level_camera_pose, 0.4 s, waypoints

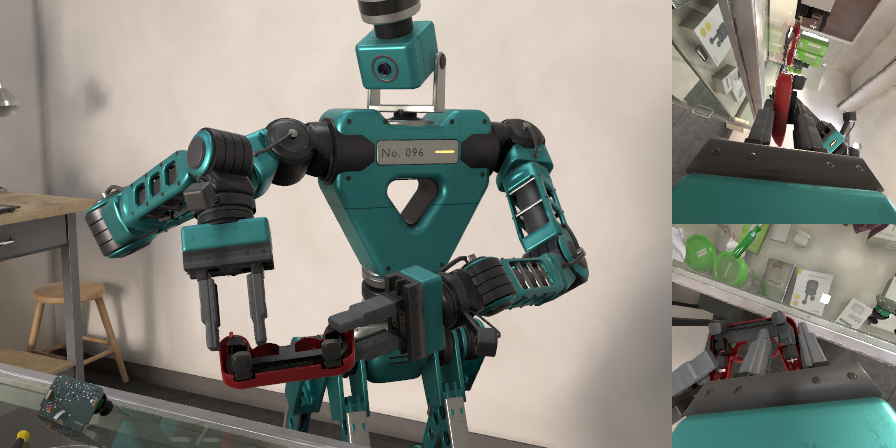R -105 247 735, 14 88 -45, -99 12 -8, 39. L 12 259 764, -85 16 -50, -10 -98 -16, 30. Camera 331, 0 17 99, 100 -1 0
R474562434514588455401512492039 L503565441415516450490402484030

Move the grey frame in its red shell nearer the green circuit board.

R474563434515588455401513493039 L503565441415517450490402483000
